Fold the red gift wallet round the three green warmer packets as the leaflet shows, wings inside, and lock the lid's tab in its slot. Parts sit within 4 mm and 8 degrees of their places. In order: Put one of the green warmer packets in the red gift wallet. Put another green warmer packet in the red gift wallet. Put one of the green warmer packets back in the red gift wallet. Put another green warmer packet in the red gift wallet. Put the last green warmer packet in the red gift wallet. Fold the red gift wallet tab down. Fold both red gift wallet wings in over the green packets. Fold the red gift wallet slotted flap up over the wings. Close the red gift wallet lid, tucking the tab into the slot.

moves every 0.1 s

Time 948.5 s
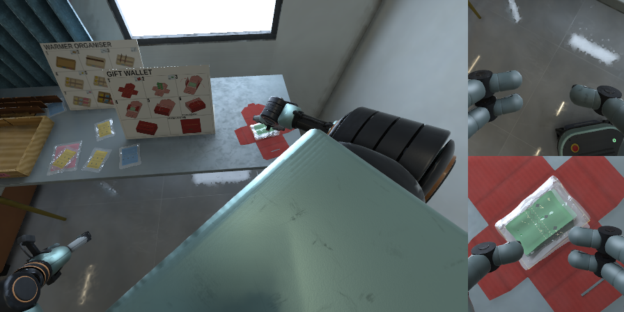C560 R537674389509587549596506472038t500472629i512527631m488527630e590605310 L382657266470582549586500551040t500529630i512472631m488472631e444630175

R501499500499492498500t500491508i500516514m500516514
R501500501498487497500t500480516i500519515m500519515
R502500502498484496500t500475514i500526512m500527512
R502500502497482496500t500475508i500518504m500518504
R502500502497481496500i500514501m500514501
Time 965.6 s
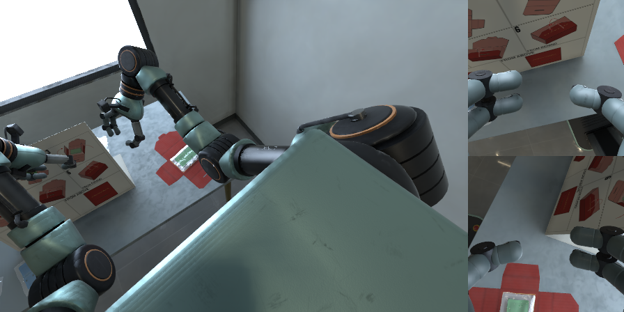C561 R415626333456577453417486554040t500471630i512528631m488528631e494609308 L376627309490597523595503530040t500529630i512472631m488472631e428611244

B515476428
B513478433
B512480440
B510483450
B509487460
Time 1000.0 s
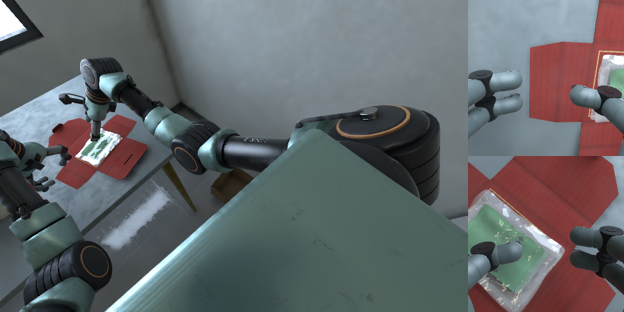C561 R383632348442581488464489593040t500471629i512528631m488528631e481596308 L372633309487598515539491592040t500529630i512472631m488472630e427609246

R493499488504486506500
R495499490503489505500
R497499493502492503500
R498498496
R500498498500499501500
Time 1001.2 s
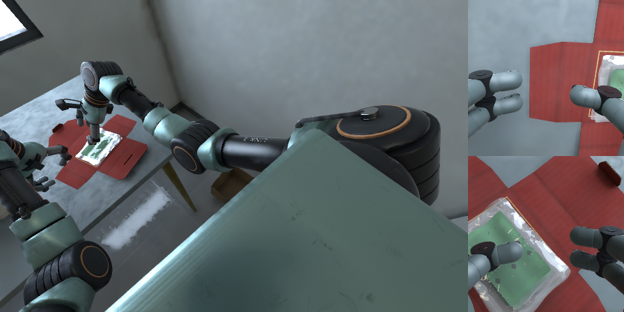C561 R381632345439577482452482586040t500471629i512528631m488528631e481596309 L372633309487598515539491592040t500529630i512472631m488472630e427609246

hold
R503506498
R504512496
R504514496
R502509497
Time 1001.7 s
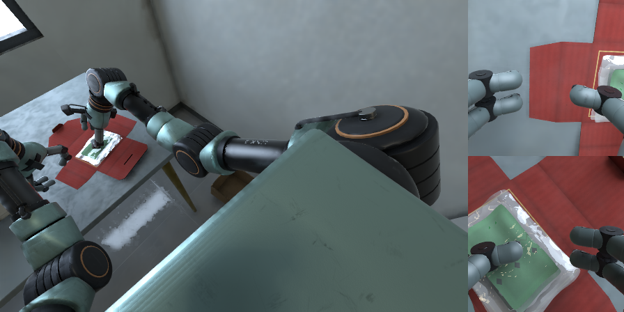C561 R382637344439577482452482586040t500471629i512528631m488528631e482598307 L372633309487598515539491592040t500529630i512472631m488472630e427609246

R501506498
R500501498
R499498498
R499498498
hold
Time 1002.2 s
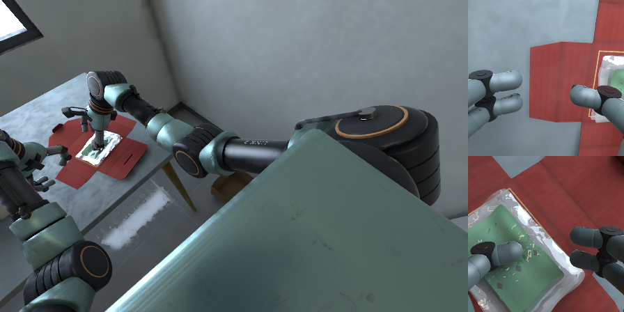C561 R381638343439578482452483586040t500471629i512528631m488528631e481598307 L372633310487598515539491592040t500529630i512472631m488472630e427609246

hold
R501499499
hold
hold
hold
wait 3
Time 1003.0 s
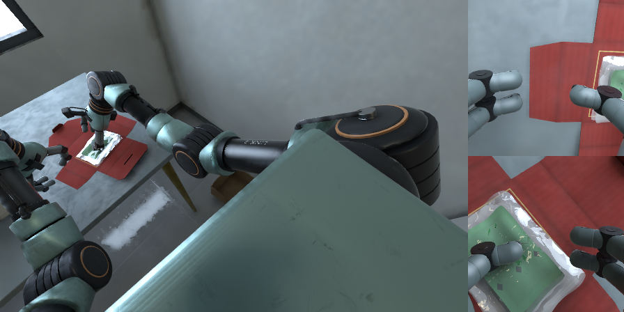C561 R381638343439578482452483586040t500471629i512528631m488528631e481598307 L372633310487598515539491592040t500529630i512472631m488472630e427609246

R501500499502497502500
R500501498503494504500
R499500498
R499499498
R499499498
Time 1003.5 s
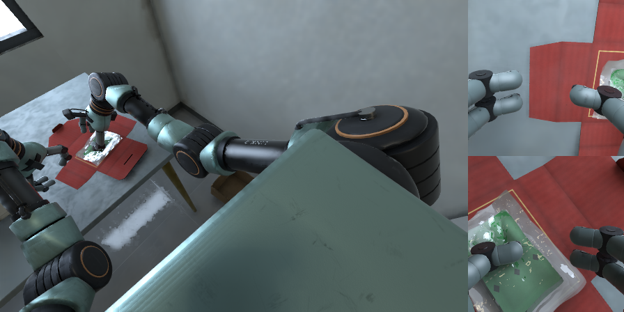C561 R380638343438576481448479583040t500471629i512528631m488528631e482598307 L372633310487598515539491592040t500529630i512472631m488472630e426609246

R499500498t500499501
R500499498
hold
hold
Rt500500499
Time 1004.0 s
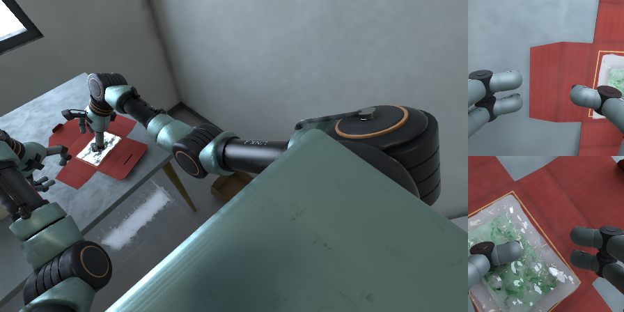C561 R380638342438576481448479583041t500470630i512528631m488528631e481598307 L372633309487598515539491592040t500529630i512472631m488472630e427609246

hold
hold
hold
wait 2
R501501499
R501503499
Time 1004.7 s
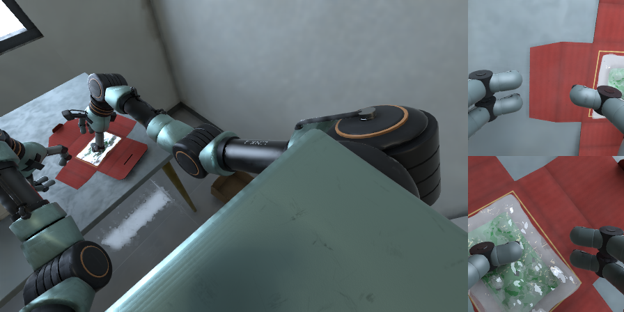C561 R380639342438576481448479583040t500471629i512528631m488528631e481598307 L372633310487598515539491592040t500529630i512472631m488472630e427609246

R500502500
R500503500t500500501
hold
R500503499
L500499500
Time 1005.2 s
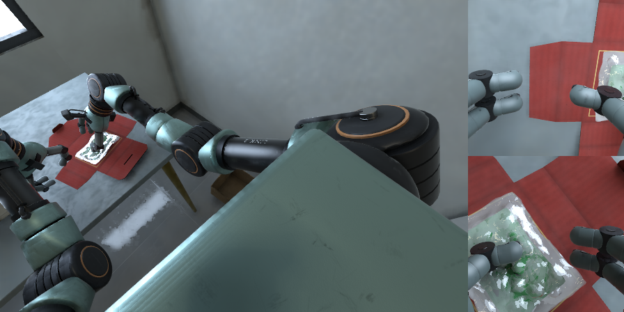C561 R379638342438576480448479583040t500471629i512528631m488528631e481597308 L372633310487598515539491592040t500529630i512472631m488472630e426609246

hold
hold
hold
hold
hold
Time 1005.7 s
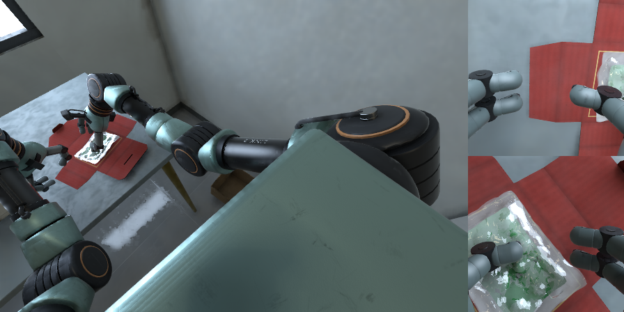C561 R379638342438576480448479583040t500471629i512528631m488528631e481597308 L372633310487598515539491592040t500529630i512472631m488472630e426609246

Rt500499501
hold
hold
hold
hold
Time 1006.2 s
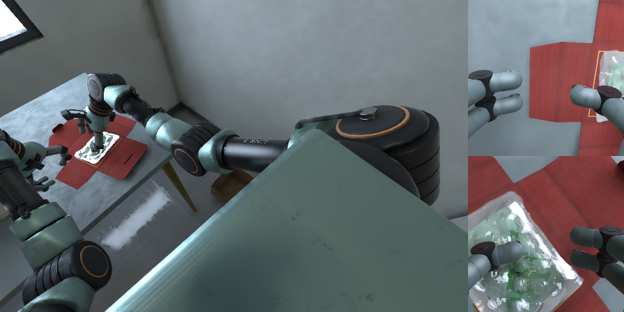C561 R379638342438576480448479583040t500471630i512528631m488528631e481597308 L372633310487598515539491592040t500529630i512472631m488472630e426609246

hold
hold
R501499500
R501494500
R502490502501502499500
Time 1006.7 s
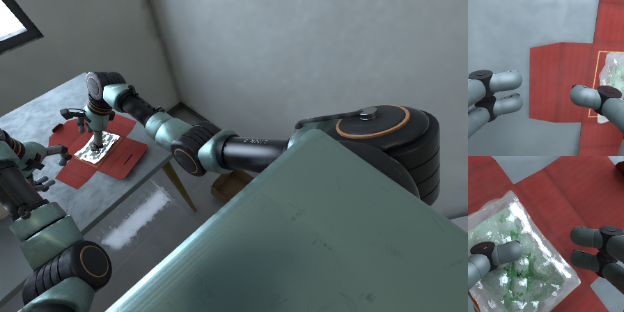C561 R380637343438576481448479583040t500471630i512528631m488528631e481597308 L372633310487598515539491592040t500529630i512472631m488472630e426609246

R505486504500504498500
R509482508498507496500
R511481512497510494500
R511480514497512493500t500500499
R511482513497511493500
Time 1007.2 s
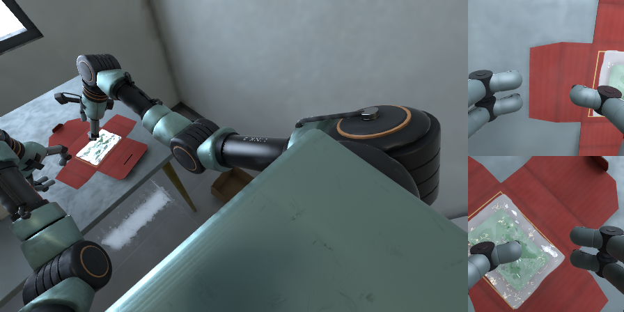C561 R384629348443581487461487591040t500471630i512528631m488528631e480595309 L372633310487598515539491592040t500529630i512472631m488472630e426609246

R510486509497509495500
R507489506498506496500
R504494503499503498500
hold
hold
hold
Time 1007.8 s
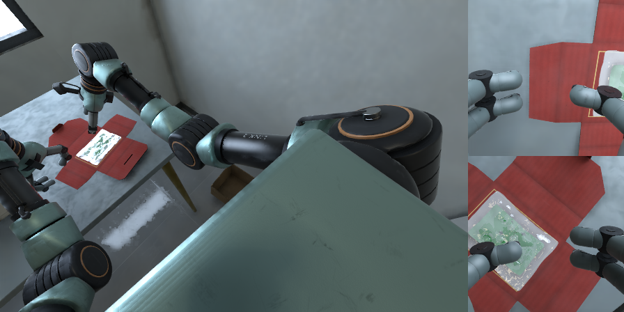C561 R386625351446583489467491594040t500471629i512528631m488528631e480594310 L372633310487598515539491592040t500529630i512472631m488472630e426609246

R502501499498504499500
R502503499496508498500
R503505498494512496500
R503506498493514495500
R504506498492516495500
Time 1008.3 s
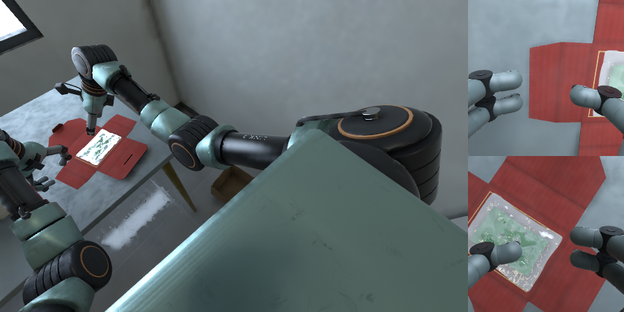C561 R387628351449585491482500598040t500471629i512528631m488528631e480594310 L372633310487598515539491592040t500529630i512472631m488472630e426609246

R504506498491517495500
R504507498491517495500
R503507499492517495500
R503507498492517495500
R504506498492516496500
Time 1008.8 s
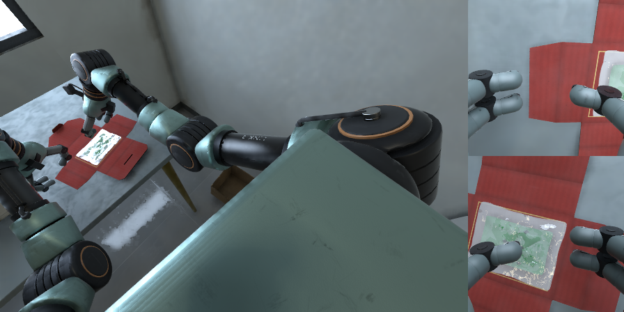C561 R388632350454588492513516598040t500471629i512528631m488528631e479593309 L372633310487598515539491592040t500529630i512472631m488472630e426609246

R504507498492515496500
R504508499493513496500
R502510498496509497500
R501512497498504499500
R500510495
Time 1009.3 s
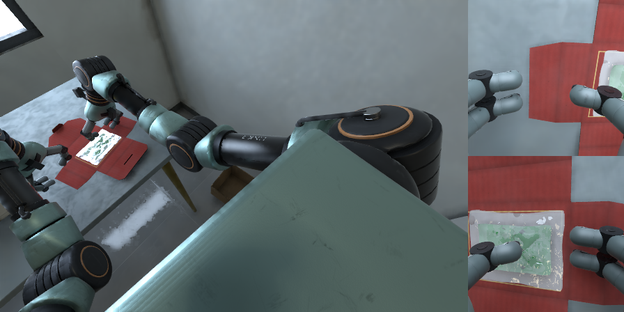C561 R389637350458590492533524591040t500471629i512528631m488528631e479594309 L372633310487598515539491592040t500529630i512472631m488472630e426609246

R499505496
R499501495
R499499495
R499499495
R499499495
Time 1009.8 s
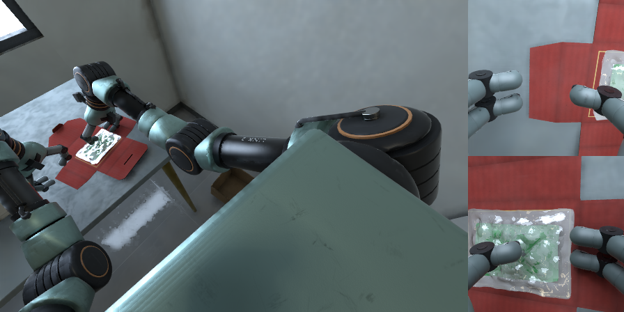C561 R388639347457590491533524591040t500471629i512528631m488528631e479594307 L372633310487598515539491592040t500529630i512472631m488472630e426609246

hold
hold
hold
hold
hold
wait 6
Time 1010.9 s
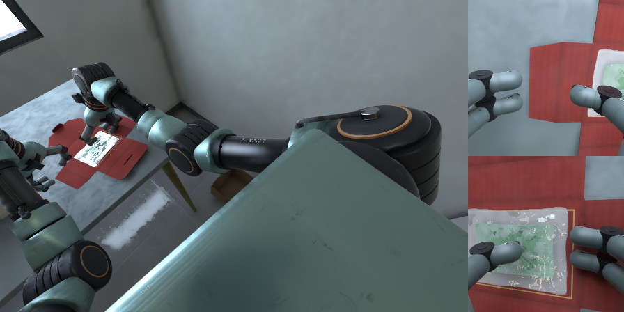C561 R388639347457590491533524591040t500471629i512528631m488528631e479594307 L372633310487598515539491592040t500529630i512472631m488472630e426609246

hold
hold
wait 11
R504497505
R507494513501501500500 L501499501
R510491522503502497500 L500500509503500500500
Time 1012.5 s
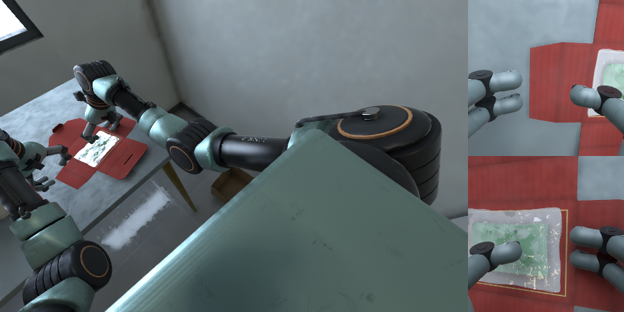C561 R389638349457590492533524591040t500471629i512528631m488528631e479594308 L372633310487598515539491592040t500529630i512472631m488472630e427609246

R513489529505502495500 L498501519507501499500
R514488533506502493500 L496502530511502498500
R514488532507502493500 L496504536514502498500
R511489525506502495500 L497506535513502499500
R509493517504501497500 L499507528510501499500
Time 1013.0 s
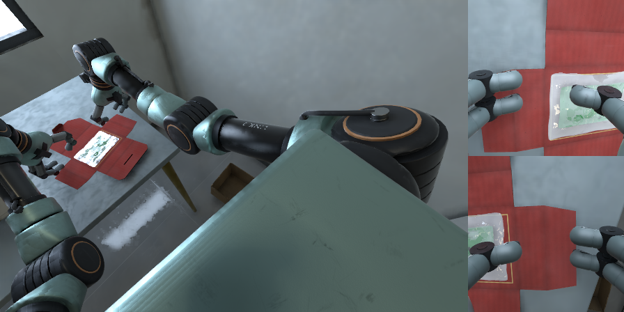C561 R395633365467594503538511592040t500471629i512528631m488528631e479586316 L370635325491594532541474587040t500529630i512472631m488472630e424606248

R505495508502501498500 L502508517506500499500
L504508508503500500500
L505506503
L505502502
L505500502
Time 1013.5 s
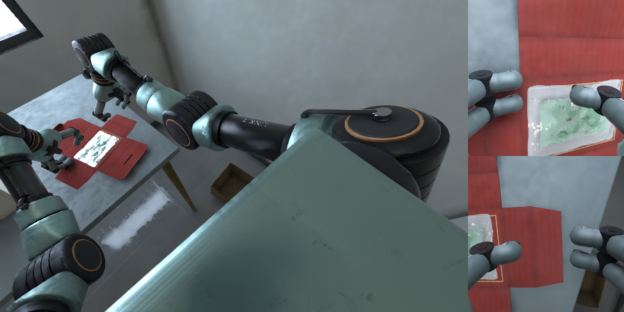C561 R396632367469595505539509592040t500471629i512528631m488528631e479584317 L372639331491592537541469586040t500529630i512472631m488472630e424606248

L504500502
L504499501
L504499501
hold
hold
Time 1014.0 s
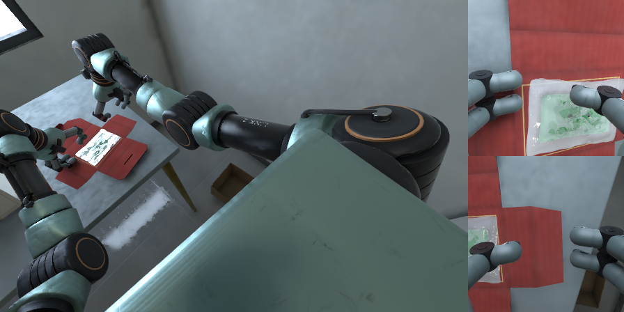C561 R396632367468595505539509592040t500471629i512528631m488528631e479584317 L373639332491592537542469586040t500529630i512472631m488472630e426606249

hold
hold
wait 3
L499496493
R500499498500499501500 L498494485499500500500
R495500493499499504500 L498492475495499501500
